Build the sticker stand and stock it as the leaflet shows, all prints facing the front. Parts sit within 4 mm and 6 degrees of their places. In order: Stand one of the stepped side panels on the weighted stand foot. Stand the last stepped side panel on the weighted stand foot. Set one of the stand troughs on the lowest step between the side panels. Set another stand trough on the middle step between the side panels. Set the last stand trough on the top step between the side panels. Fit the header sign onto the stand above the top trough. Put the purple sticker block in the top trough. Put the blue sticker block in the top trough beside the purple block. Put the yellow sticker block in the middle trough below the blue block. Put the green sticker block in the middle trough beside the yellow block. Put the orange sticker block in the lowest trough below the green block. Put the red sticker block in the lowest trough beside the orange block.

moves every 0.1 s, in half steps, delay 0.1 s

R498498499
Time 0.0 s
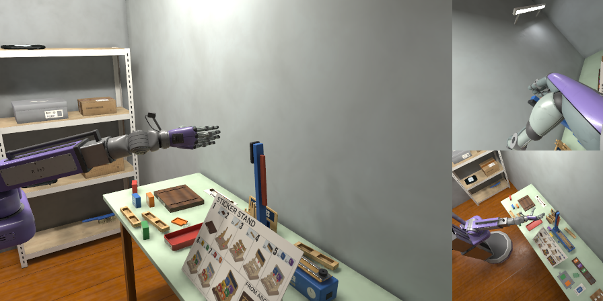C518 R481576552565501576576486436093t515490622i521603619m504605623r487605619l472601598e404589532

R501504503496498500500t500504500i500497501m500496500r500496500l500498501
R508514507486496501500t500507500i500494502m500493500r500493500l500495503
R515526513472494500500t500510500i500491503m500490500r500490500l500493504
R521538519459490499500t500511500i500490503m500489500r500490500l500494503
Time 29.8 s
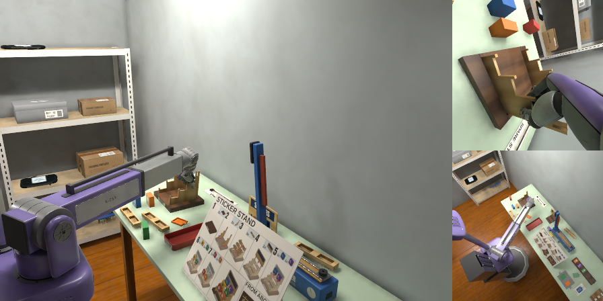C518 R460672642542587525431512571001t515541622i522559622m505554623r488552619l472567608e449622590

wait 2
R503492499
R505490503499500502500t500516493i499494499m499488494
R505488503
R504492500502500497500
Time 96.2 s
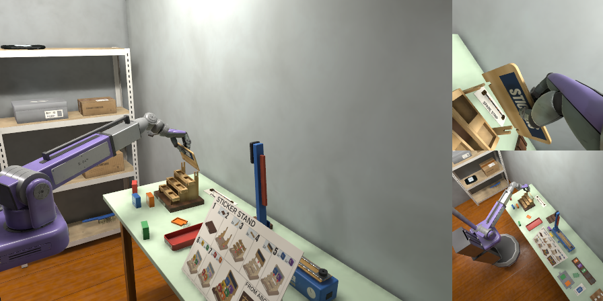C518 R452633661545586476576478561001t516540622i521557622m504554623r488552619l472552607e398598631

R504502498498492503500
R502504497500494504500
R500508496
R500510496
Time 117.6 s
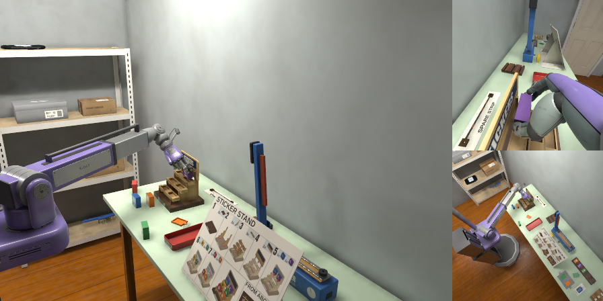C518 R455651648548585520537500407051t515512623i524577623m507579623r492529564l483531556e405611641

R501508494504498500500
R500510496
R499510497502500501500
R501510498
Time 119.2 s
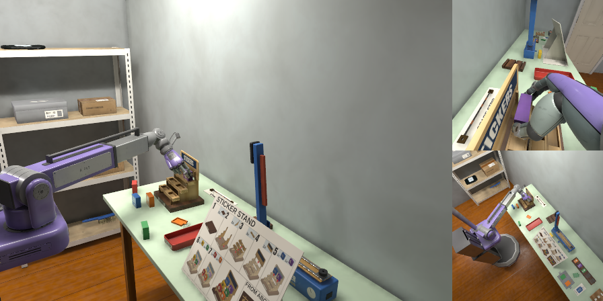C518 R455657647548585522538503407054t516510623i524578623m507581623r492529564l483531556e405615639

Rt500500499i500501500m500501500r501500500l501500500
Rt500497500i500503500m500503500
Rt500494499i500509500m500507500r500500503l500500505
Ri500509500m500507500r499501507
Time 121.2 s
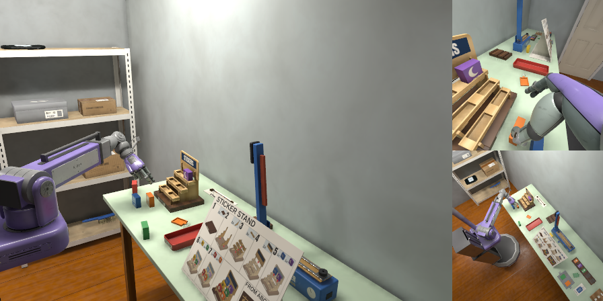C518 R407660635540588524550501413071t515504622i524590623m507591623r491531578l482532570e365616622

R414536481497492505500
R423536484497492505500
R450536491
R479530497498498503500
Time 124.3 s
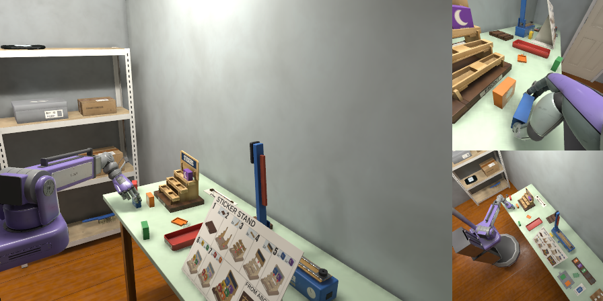C518 R393685635535591523556500417052t515512622i524578623m506578623r492531578l482532570e353636620

Rt502531492r500499496l502499496
R501496498t502532491i498481497m500482495r500499496l502500496
R501480498r500499496l501499496
R503460499r500499496l501499496
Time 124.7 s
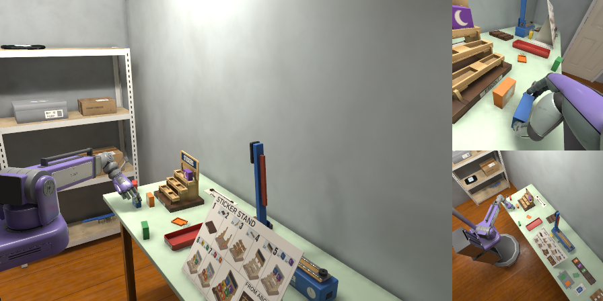C518 R393684635535591523556500417050t515513622i524578623m507578623r492530573l484531564e353636620

R509430505500502500500r500499496l500499496
R518410513497504501500
R537412527r500499496l500500498
R560424540498504499500r500499496l500501498
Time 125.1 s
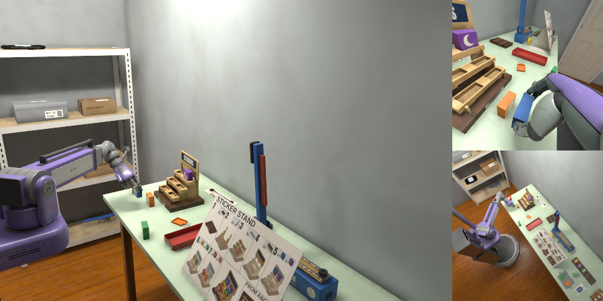C518 R397667638535591522554499416050t515513623i524578623m507578623r492529569l483530559e357622624

R579440547502504497500
R588452552i498482497r500500497
R592460553502500497500
R593464555502502497500
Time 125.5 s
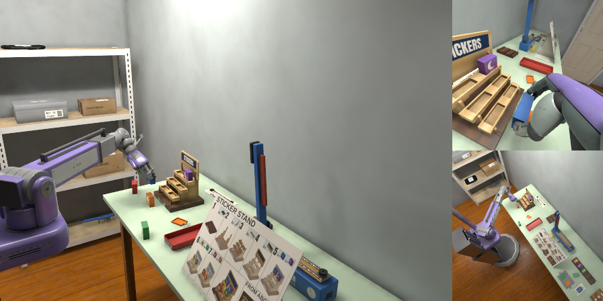C518 R415656649536591521553499415050t515513623i524578623m507578623r492528566l483531557e372613636

R593468555502502497500r500501497l501500500
R592472553
R589476551502500497500
R583480548
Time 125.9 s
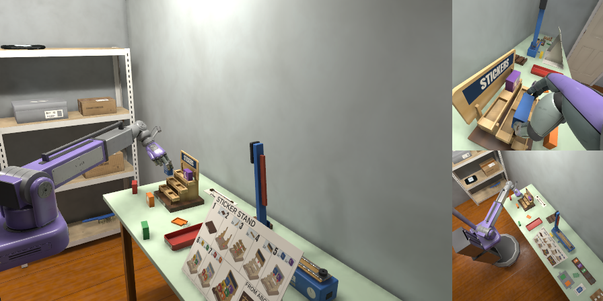C518 R432651660537590521552499414050t515513623i524578623m507578623r492529565l484531557e384609646

R561496534
R538510518
R515510506
R503502499
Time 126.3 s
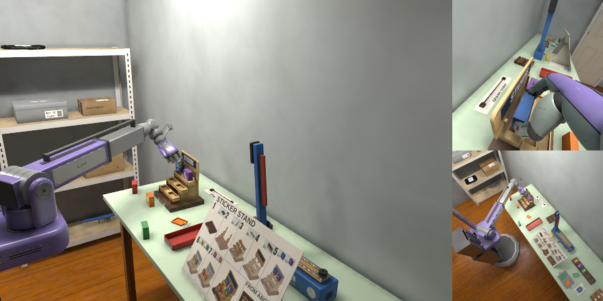C518 R444651667538590522552499414050t515513623i524578623m507578623r492529564l484531556e397609655

hold
hold
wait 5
R498500496
R498504496502502501500
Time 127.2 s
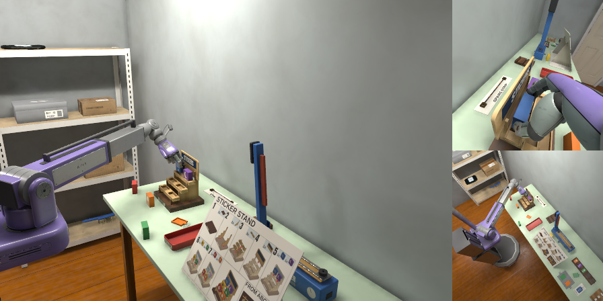C518 R443651667538590522552499414050t515513623i524578623m507578623r492529564l484531556e397609655

R499508497
R502508497
R502508497
R499508497
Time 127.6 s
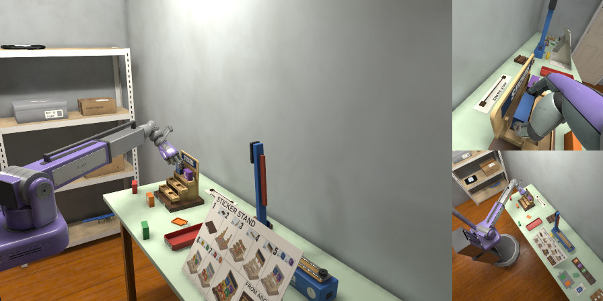C518 R443654667538590522551500414050t515513623i524578623m507578623r492529564l484531556e397611655

R499510497
R499510497
R499510497
R499506497
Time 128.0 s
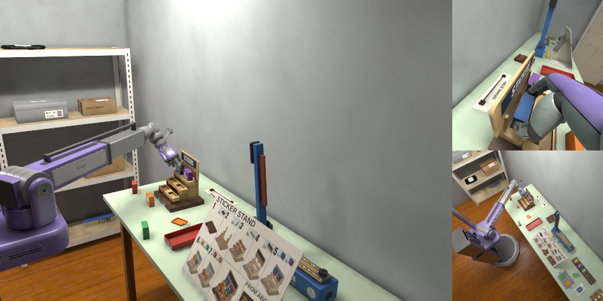C518 R443656667538590522551500414050t515513623i524578623m507578623r492529564l484531556e397613655

R499502497
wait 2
R501498498t502527493i499484498m499485496
Rt501512499i500494500m499494499r500500499
Rt500499500i500501500m500501500r500500501
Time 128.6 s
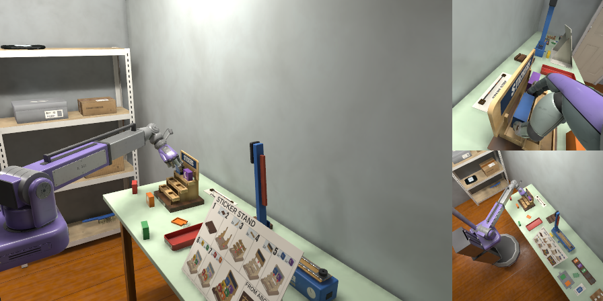C518 R443657667538590522551500414050t515513623i524578623m507578623r492529564l484531556e397614654

Rr499500500
Rr500500499
Rt500499500i500501500m500501500r500500499
Rt500498500i500502500m500502500
Rt500495499i500506500m500506500r500500502l500500502
Rt500495499i500507500m500508500r499501505l499500508
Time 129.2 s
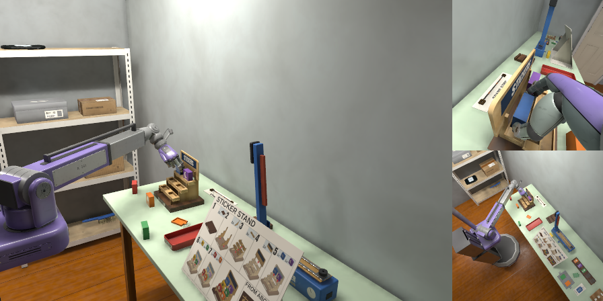C518 R443657667538590522551500414056t515510623i524581623m506581623r492529565l484531557e397614655

R499496497t500497500m500506500r499501505l499500506
Rl500500506
R498494496t500501500r500501503l500501507
R492480493r500501503l500501505
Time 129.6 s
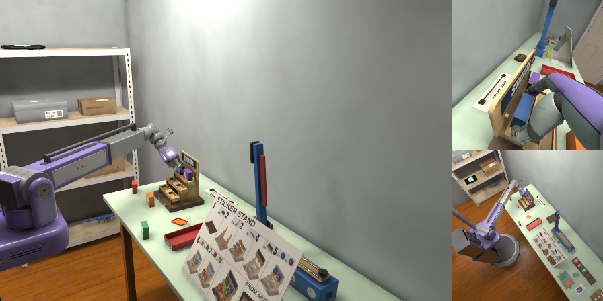C518 R443657667538590522551500414067t515506622i524588623m507588623r492530571l482531563e397614655

R487464487t500502500i500499500m500499500r500501503l500502504
R484450476r499501503l500502504
R489446461498500499500r500501503l500501502
R506456436494500499500l500501502
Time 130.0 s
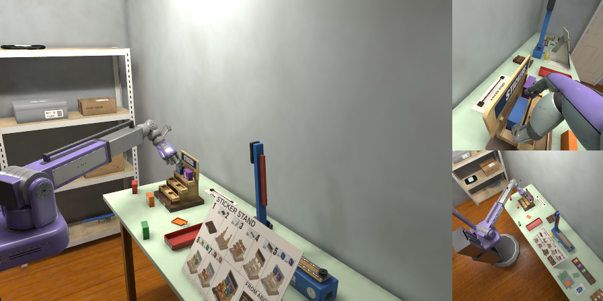C518 R441650664538590522551500414065t515508622i524587623m507588623r492531576l482532568e395608652

R525474415490500497500r500500501
R538488406490502497500l500500501
R544498403488502497500
R547502405488502497500
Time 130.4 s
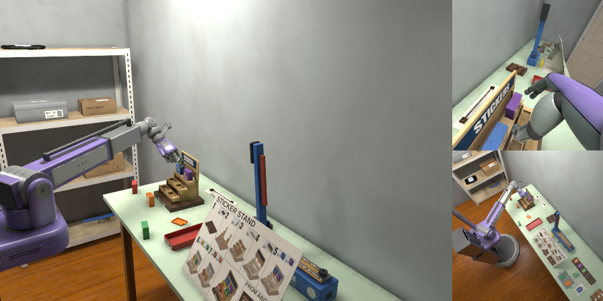C518 R445644648540590517551494414064t515508622i524587623m507587623r491532578l482533570e397604639

R547504405488502497500l501500501
R547506405488502497500
R550506404487502499500
R552508405487502499500
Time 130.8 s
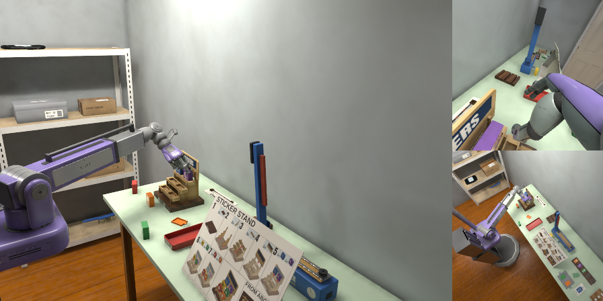C518 R456646628541591509550486415064t515508622i524587623m507587623r491531578l482532570e404607624

R554508406488502500500
R554510406487502502500
R554510406487502502500
R554512409487502502500
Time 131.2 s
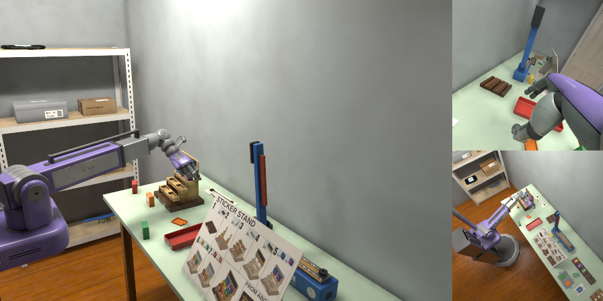C518 R467648608540592500549479416064t515508622i524587623m507587623r491531578l482532570e414610610

R554512409488504504500
R557514408488502504500
R557514408490502506500
R556514410489502507500
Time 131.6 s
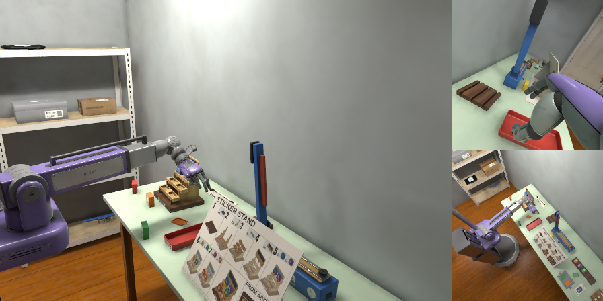C518 R479651589537592492549473417064t515508622i524587623m507587623r491531578l482532570e425614597

R556514410488502509500
R556516410489502510500
R557516408491502511500
R557516408493502512500
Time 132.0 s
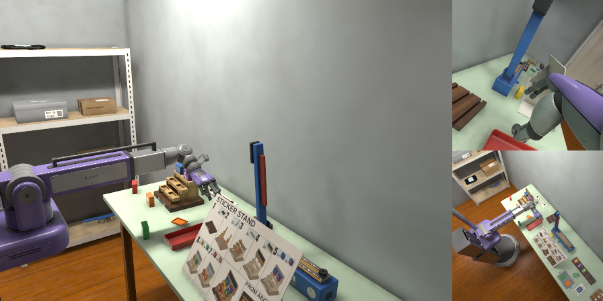C518 R492655567530594483550470419064t515508622i524587623m507587623r491531578l482532570e441617581

R559516409495502513500
R562518411497502517500
R565518415498502520500
R566518416500502523500
